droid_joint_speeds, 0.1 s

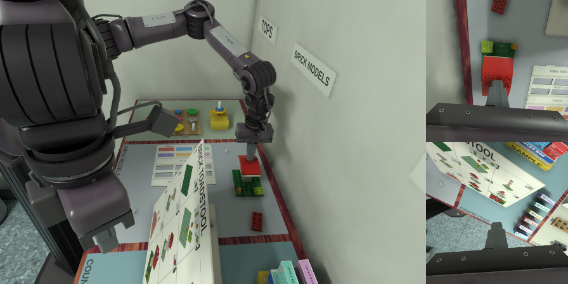R joints 144 25 -134 90 -76 47 76, 515 -200 361, 0 0 -100, 91 -42 0, 0. L joints 107 48 -126 83 -69 14 63, 536 343 110, 0 0 -100, -87 -49 0, 0. Torso joints 717. Base. Camera 699 -300 642, -34 73 -59, 89 45 4

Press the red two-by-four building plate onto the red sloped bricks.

[0.00, 0.01, 0.00, 0.01, 0.00, -0.01, 0.01, 0.99, 0.13, 0.01, 0.05, 0.04, -0.15, 0.05, 0.00, 1.00, 0.002, 0.000, 0.000, 0.00]
